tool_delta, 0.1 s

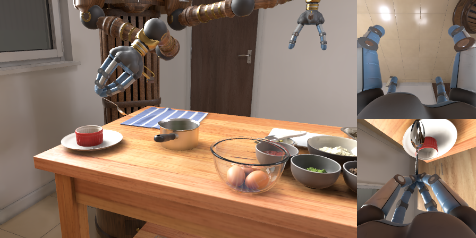R -261 192 1014, -64 71 -30, -13 -48 -87, 0, tips 0 -9 179, 10 1 179, 0 9 180, -10 0 180. L 686 62 1642, 0 100 0, -93 0 -37, 195, tips 0 110 179, 110 0 179, 0 -110 179, -110 0 179. Camera 365, 0 28 96, 100 -1 0

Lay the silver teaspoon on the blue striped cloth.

R509454480523508514500t500527481i462499470m500462470r538500470 L500500500m500500500
